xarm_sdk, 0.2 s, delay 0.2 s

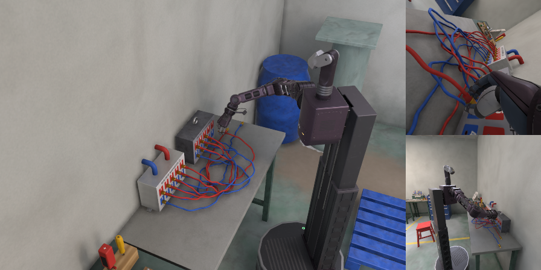R 428 -404 113, 21 -14 -97, 56 83 0, 12, tips 11 25 104, 20 49 105, 5 51 105, -8 36 47, -18 35 43. Base. Camera 683 1366 1508, -6 -78 -62, -99 10 -3
arm.set_servo_cartesian([427.7, -403.8, 112.8, -180.0, 14.4, 146.2])
arm.set_gripper_position(127)
arm.move_thumb(11.2, 25.2, 104.5)
arm.move_index(20.4, 48.7, 105.0)
arm.move_middle(5.4, 50.9, 105.5)
arm.move_ring(-8.5, 35.8, 46.8)
arm.move_little(-18.4, 35.4, 42.9)
base.move(0.0, 0.0, 0.0)

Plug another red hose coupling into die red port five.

arm.set_servo_cartesian([469.9, -403.1, 113.6, -180.1, 14.2, 152.3])
arm.set_gripper_position(2)
arm.move_thumb(13.7, 47.1, 96.6)
arm.move_index(18.2, 39.1, 101.3)
arm.move_middle(4.8, 40.2, 100.6)
arm.move_ring(-9.0, 35.3, 47.3)
arm.move_little(-17.9, 34.6, 43.6)
base.move(0.1, -0.1, 0.0)
